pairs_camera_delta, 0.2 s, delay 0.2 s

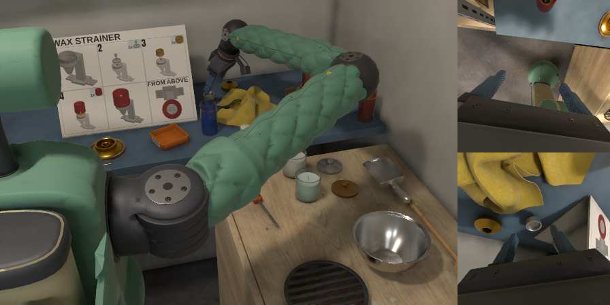R -51 -227 1682, -35 63 69, -49 51 -71, 66. L -658 -105 1130, 4 83 56, 99 -9 7, 110. Base. Camera 829, -4 -82 -56

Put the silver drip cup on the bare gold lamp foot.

R: position x=-5 y=+6 z=+8 | L: position x=+0 y=+0 z=+0 rotation rx=+0.1 ry=+0.0 rz=+0.0 | base forward=+0 left=+0 turn_left=+0.0
